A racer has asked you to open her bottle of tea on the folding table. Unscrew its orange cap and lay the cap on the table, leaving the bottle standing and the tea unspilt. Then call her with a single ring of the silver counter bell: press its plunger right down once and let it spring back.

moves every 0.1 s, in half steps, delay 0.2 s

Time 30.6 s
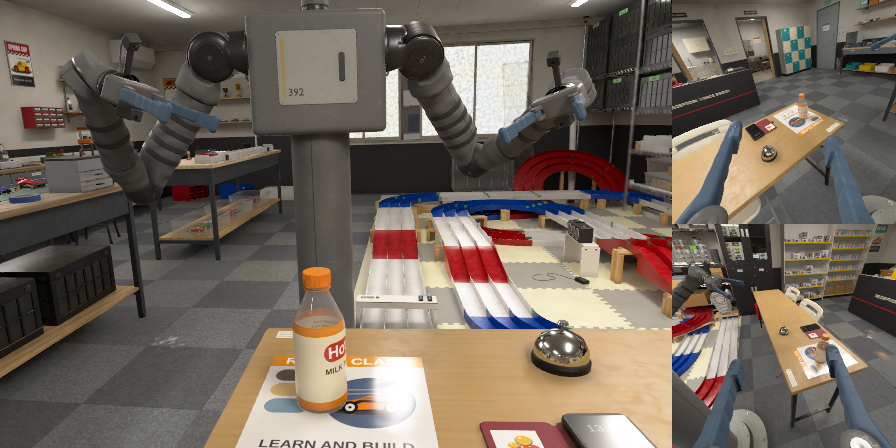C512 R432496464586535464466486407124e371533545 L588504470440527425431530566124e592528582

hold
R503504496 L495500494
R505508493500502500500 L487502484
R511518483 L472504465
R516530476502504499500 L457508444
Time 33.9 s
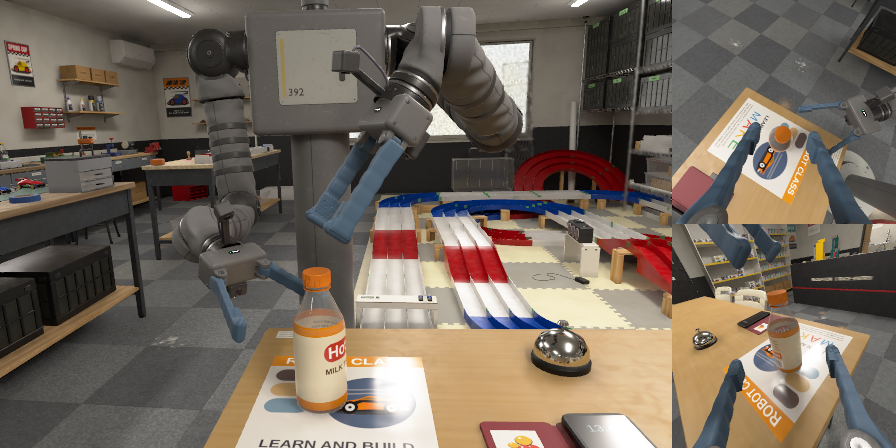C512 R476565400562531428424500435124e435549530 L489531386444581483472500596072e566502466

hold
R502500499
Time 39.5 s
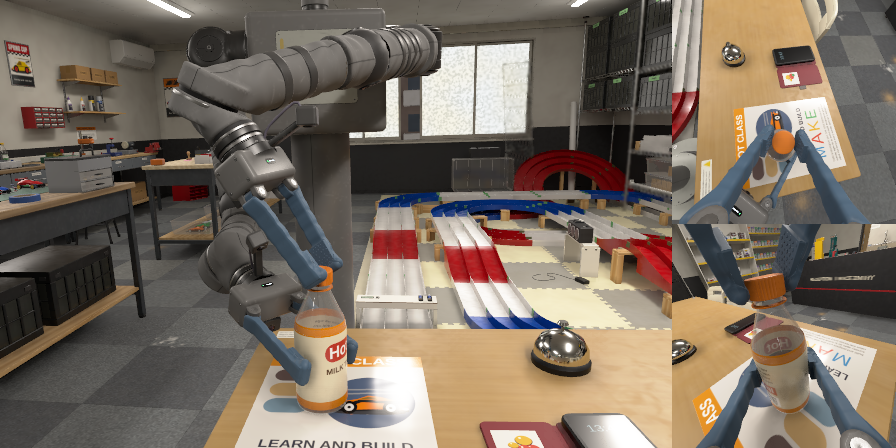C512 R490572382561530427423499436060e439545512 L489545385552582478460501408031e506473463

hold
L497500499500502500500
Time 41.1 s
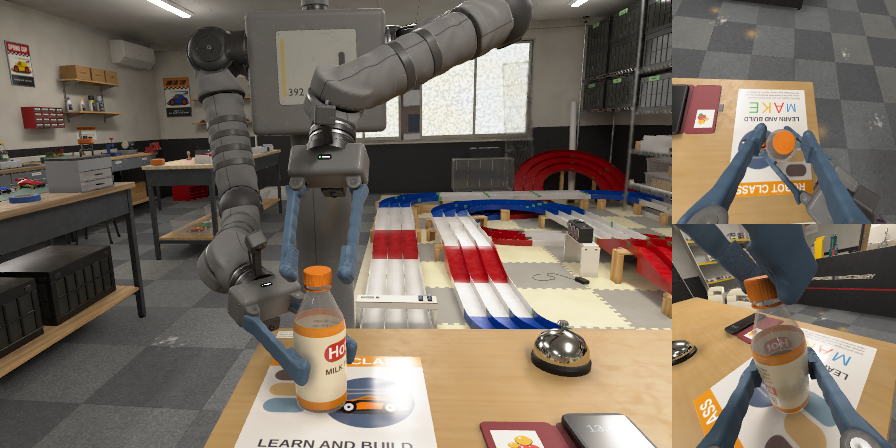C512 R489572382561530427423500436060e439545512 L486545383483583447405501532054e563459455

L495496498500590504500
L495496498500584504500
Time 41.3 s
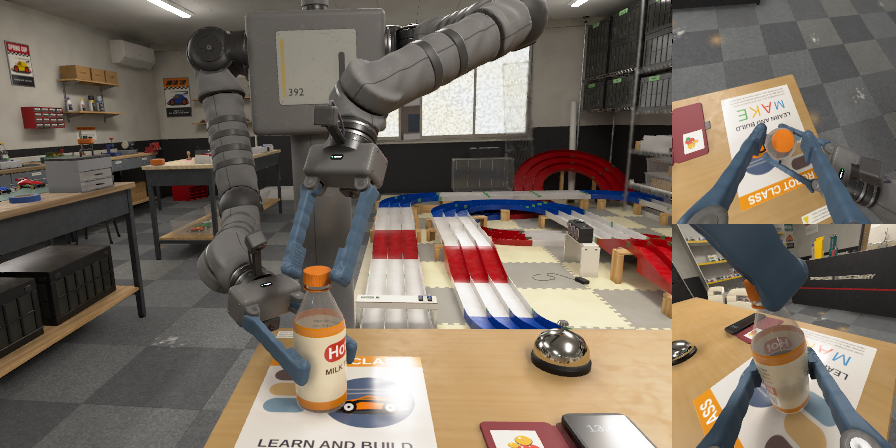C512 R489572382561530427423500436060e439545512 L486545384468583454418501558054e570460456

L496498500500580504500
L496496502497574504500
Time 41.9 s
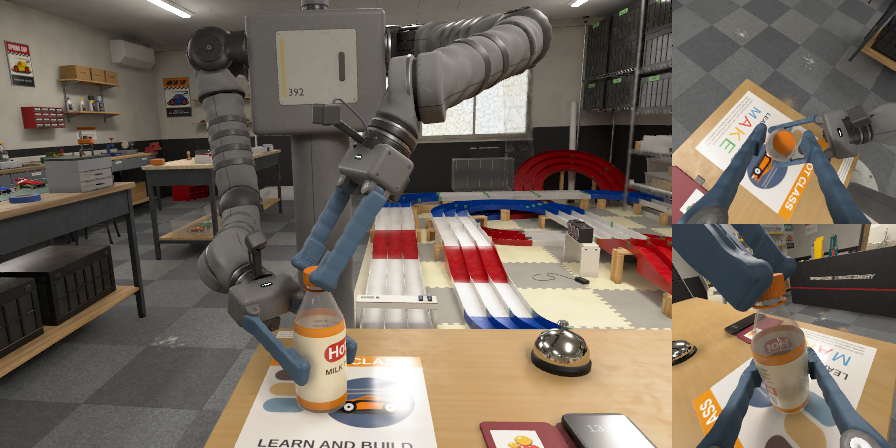C512 R489572382561530427423500436060e439545512 L485544384446582481467500594054e573468458

L500500500
hold
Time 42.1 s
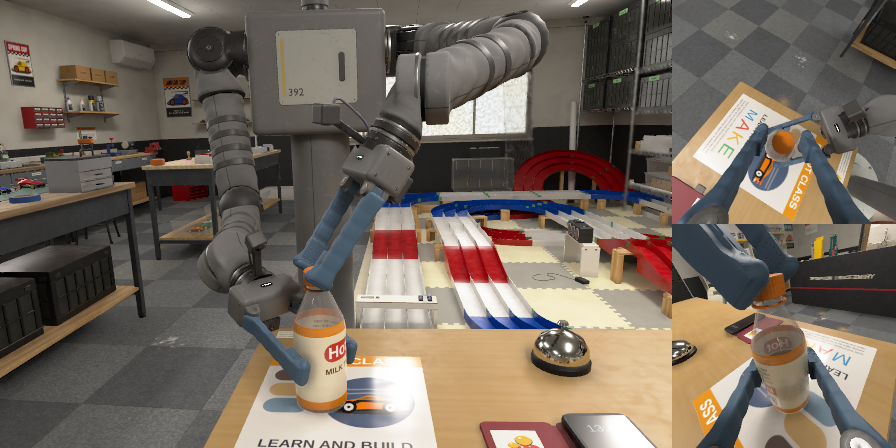C512 R489572382561530427423500436060e439545512 L485544385445582485473499596038e572469457

L500500500500494500500
L502500499500482500495
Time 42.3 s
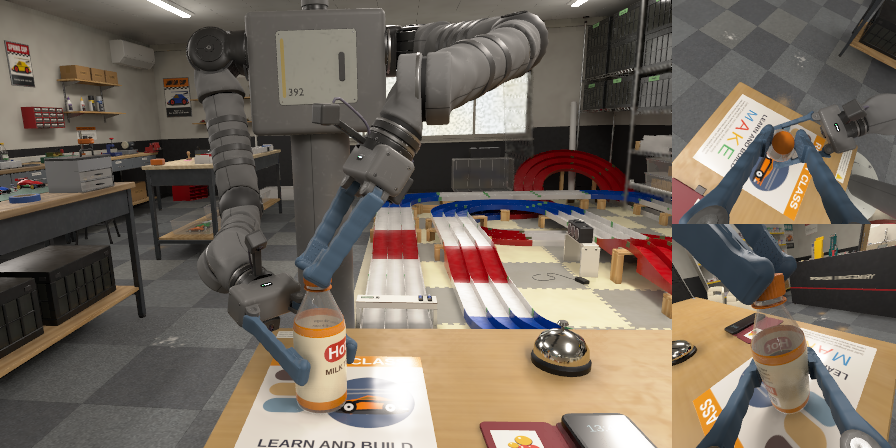C512 R489572382561530427423500436060e439545512 L485544385445582485473500596032e571469457

L503500496500466500500
L503500496500448500500
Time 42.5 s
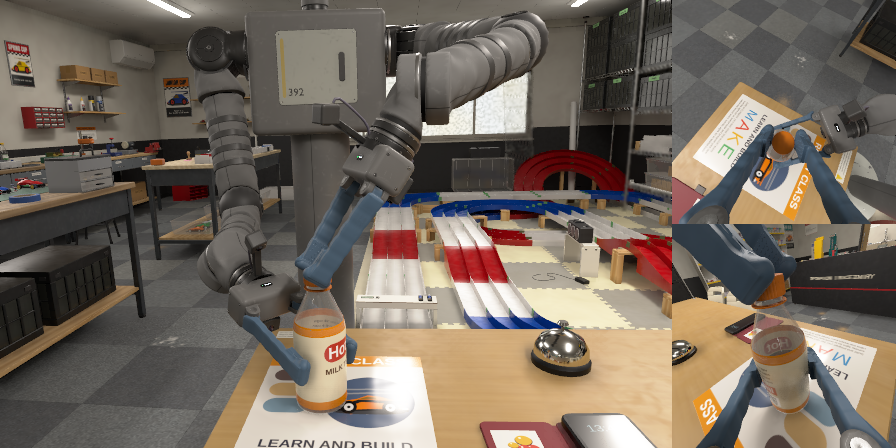C512 R489572382561530427423500436060e439545512 L485544385445582484472500596032e572469457

L504500495500434500500e514460501
L504500495500424500500e504456498
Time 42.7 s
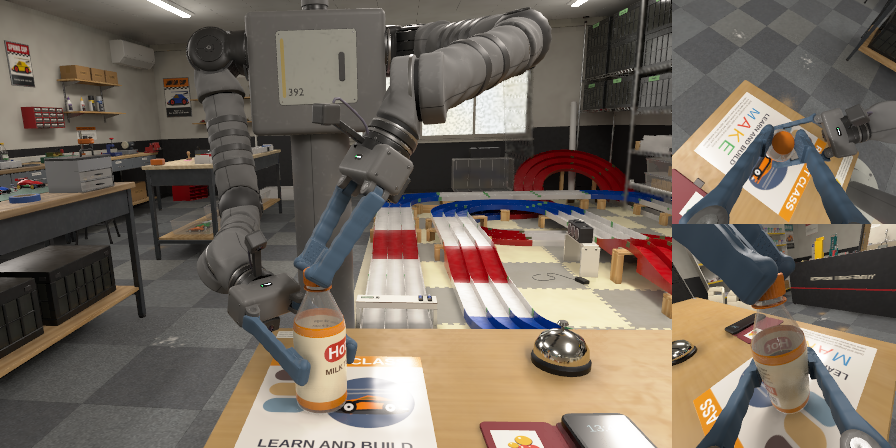C512 R489572382561530427423500436060e439545512 L485544384447582479463500593032e573468458

L504500495500422500500
L504500495500420500500
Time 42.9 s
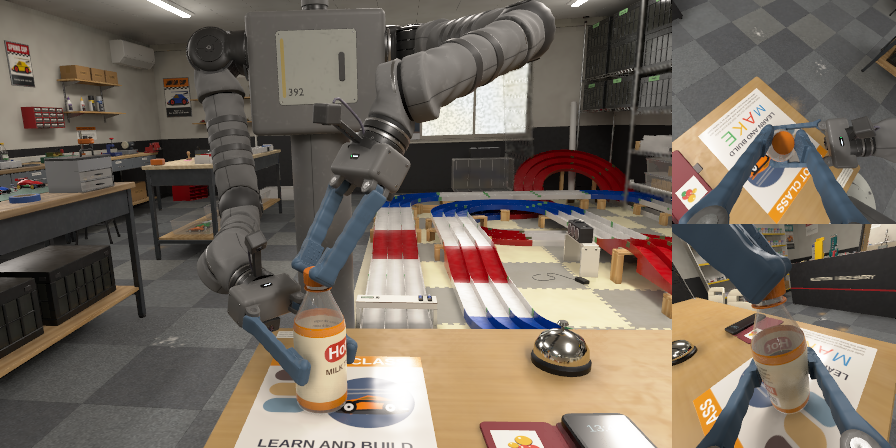C512 R490572382561530427423500436060e439545512 L485544384452582470447500585032e574465458

L504500495500410500500
L506500495500396500500
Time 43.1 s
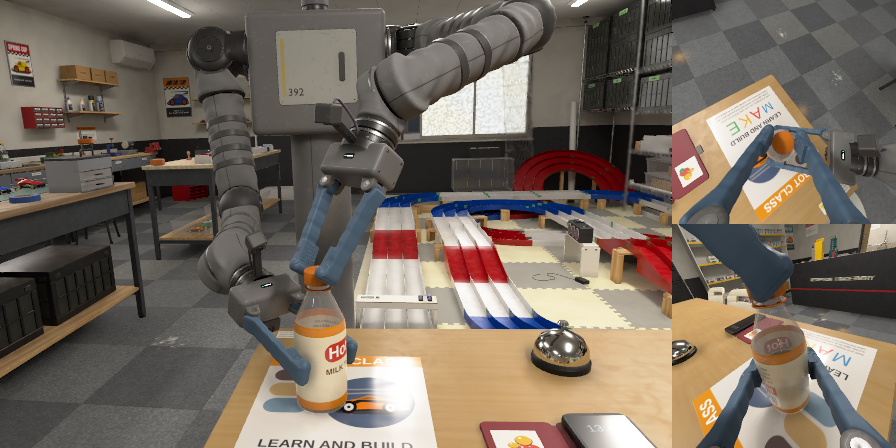C512 R490572382561529427423500436060e439545513 L485544384459582460430500571032e574462458

L509500495498384501500
L510500497498376501500
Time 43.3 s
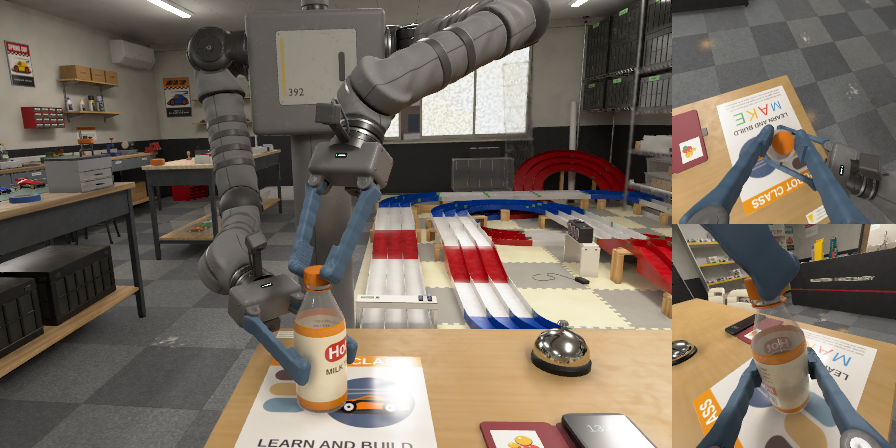C512 R490572382561529427423500436060e439545513 L486544384470582452415500553032e572459457

L511500499498372501500
L511500499498370501500
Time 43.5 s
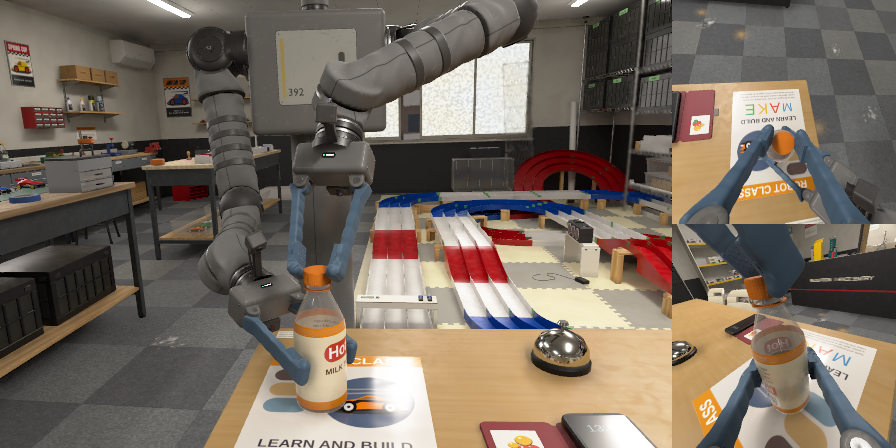C512 R489572382561529426423500436060e439545513 L486544383486583445403500525032e566458455

L511500503498370501500
L508500507497370499500
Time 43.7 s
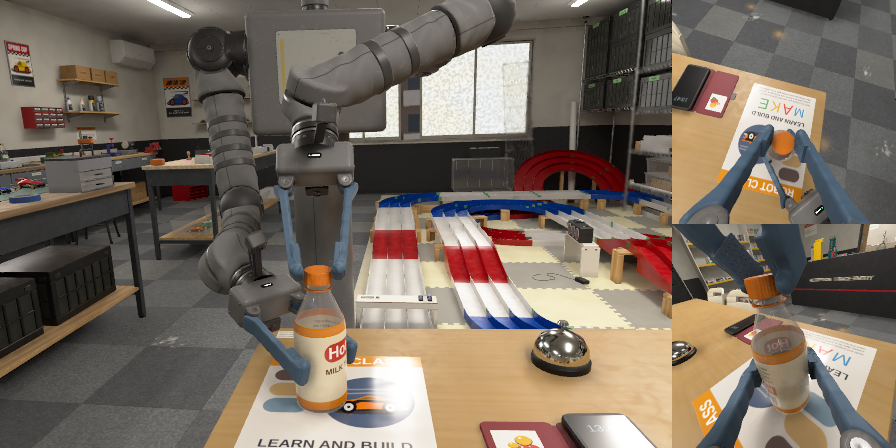C512 R490572382561530426423500436060e440545513 L487544383505582444400500491032e556458453

L507500510498378501500
L503500510498390501500
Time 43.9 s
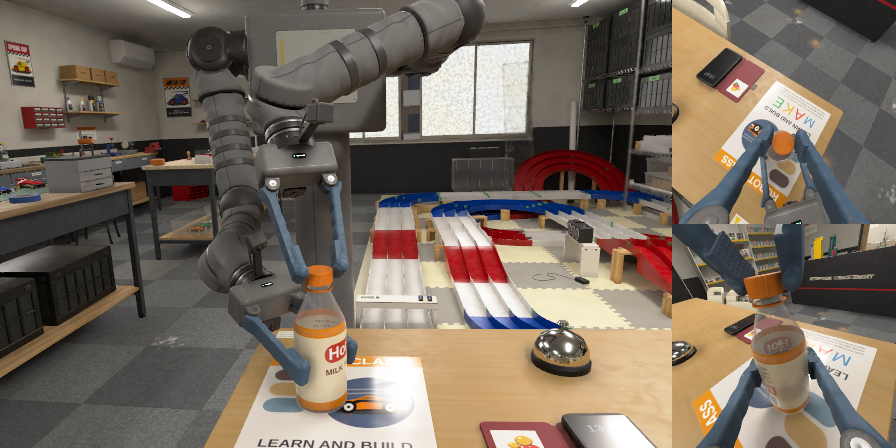C512 R490572382561530427423500436060e440544512 L488544383525582449410501457032e544459453

L501496511498412501500
L498490510496434502500
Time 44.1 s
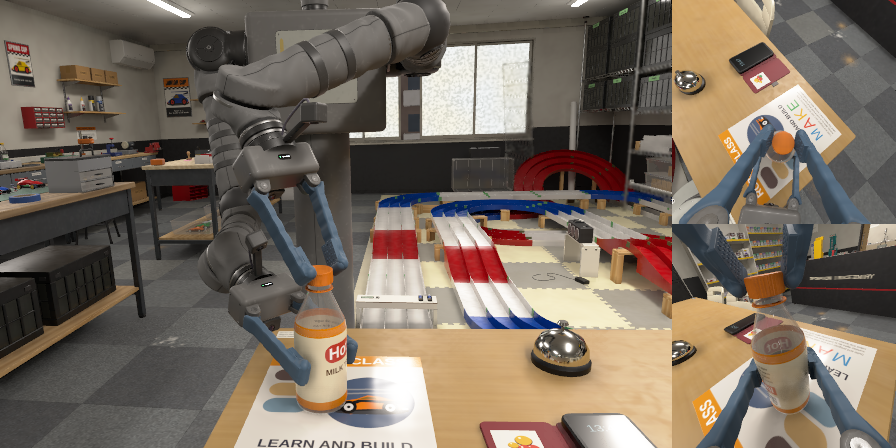C512 R490572382561530427423500436060e440544512 L489544383541582460429501430032e530461454

L497488508496456502500
hold
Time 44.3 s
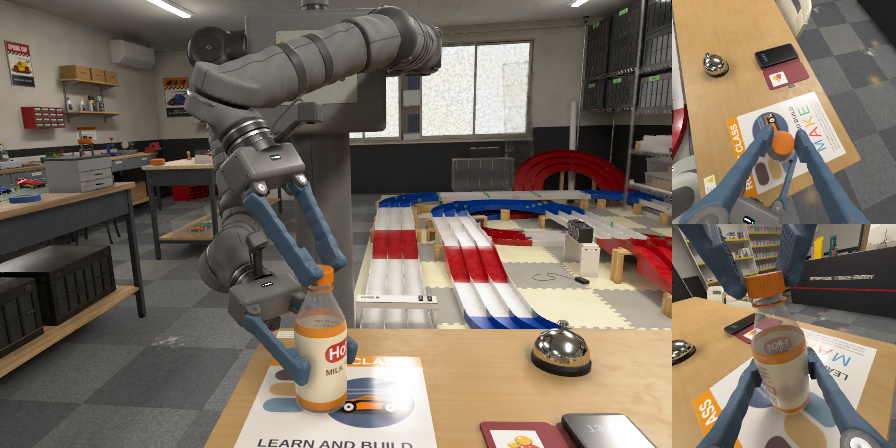C512 R489572382561530427423500436060e440545512 L489544384549582471448501415032e517466457

hold
hold
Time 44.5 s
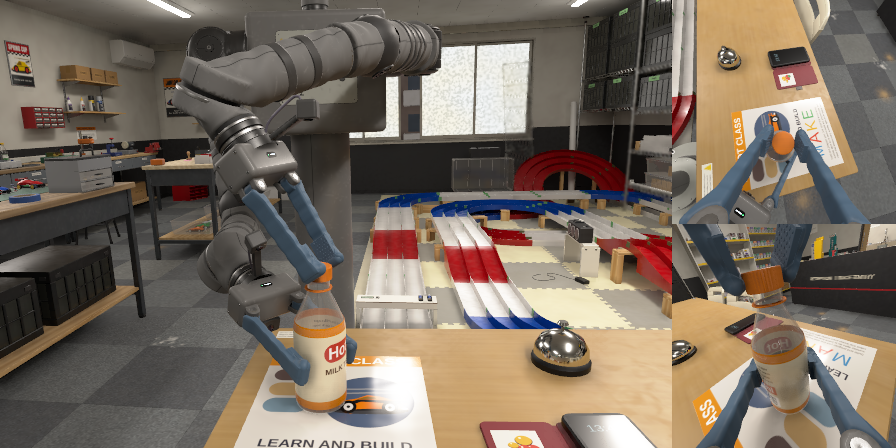C512 R489572382561530427423500436060e439545512 L489543384552582476458500409032e510468460

hold
hold
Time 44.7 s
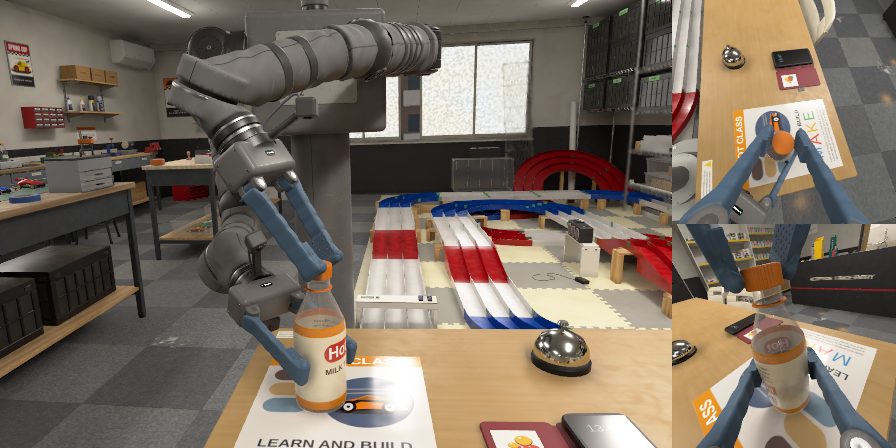C512 R489572382561530427423500436060e439545512 L489542384552582477460500408032e507469462

R500500500501500502540 L498498501
R500500500501500502540 L500488500
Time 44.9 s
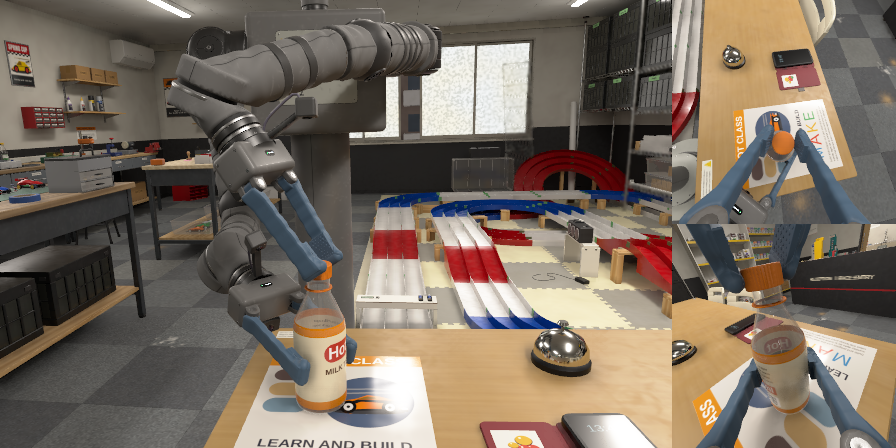C512 R489572382561530427423500436060e439545513 L489542384552582477460500408032e507469462

R500500500501500502540 L501476502
R500500500501500502540 L509458500500508500500
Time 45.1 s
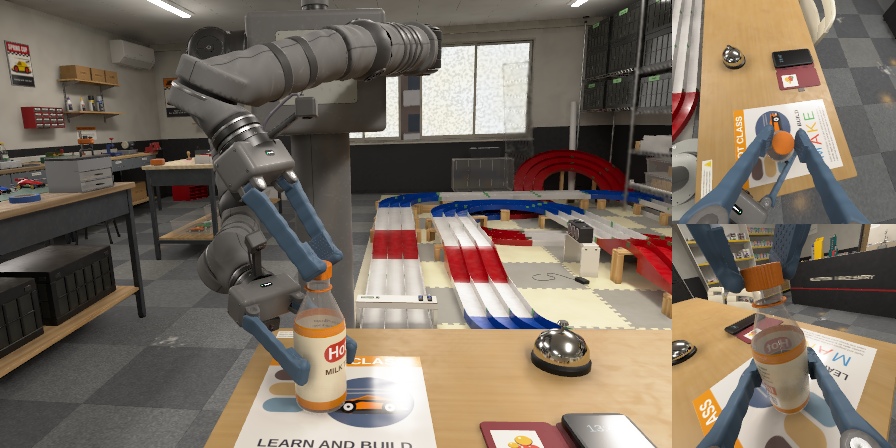C512 R489572382561530427423500436060e439545513 L489542384552582477460500408032e507469462

R502500499500500500517 L522450502500518500500
L551458507500528500500
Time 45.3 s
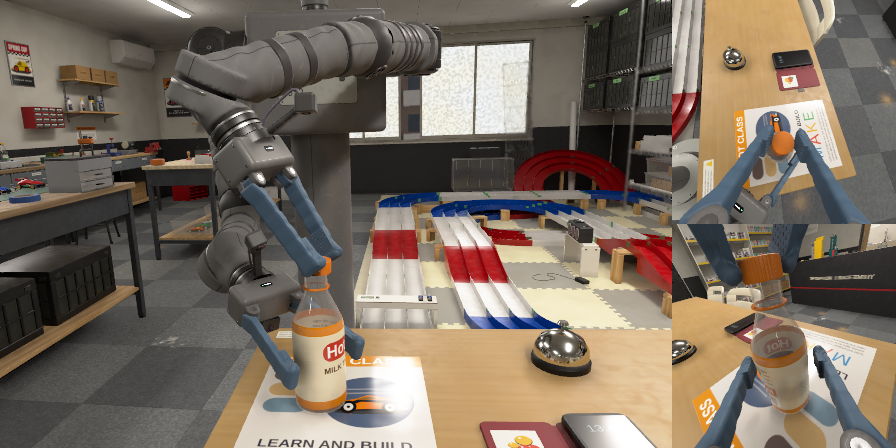C512 R489572382561531427423500436100e439545513 L489540384552582477460500408032e508468461

R500500500 L577472514502534499500
R496498505 L603498520503534501500
